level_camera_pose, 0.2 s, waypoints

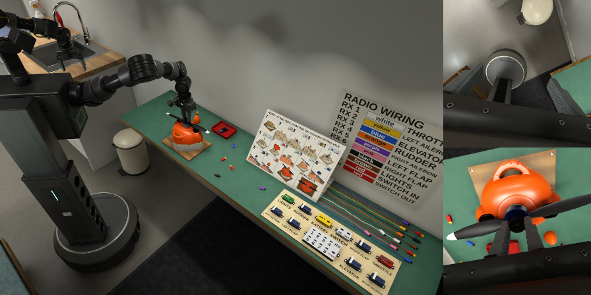R -186 940 1213, 0 100 0, -78 0 63, 25. L -875 824 1541, 0 100 0, 100 0 9, 110. Base. Camera 1113, 0 69 72, 100 0 0
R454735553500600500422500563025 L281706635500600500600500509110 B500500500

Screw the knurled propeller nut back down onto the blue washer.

R454735553500600499422500563038
